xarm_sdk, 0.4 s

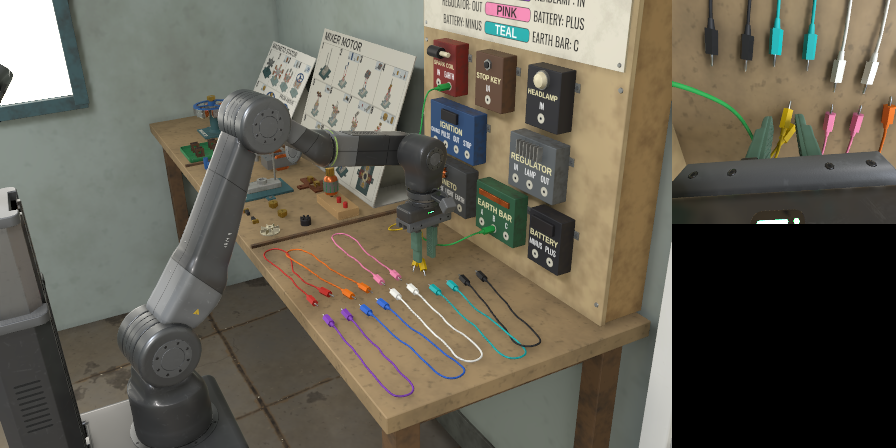R 643 49 844, 0 -1 -100, -99 -13 0, 26. Base. Camera -46 -1096 1541, 36 83 -42, 91 -42 -6
arm.set_servo_cartesian([642.7, 49.4, 844.2, 179.9, -0.5, -82.6])
arm.set_gripper_position(203)
base.move(0.0, 0.0, 0.0)

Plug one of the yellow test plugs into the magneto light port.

arm.set_servo_cartesian([641.8, 53.0, 828.2, 179.9, 0.2, -82.6])
base.move(0.2, 0.0, 0.0)
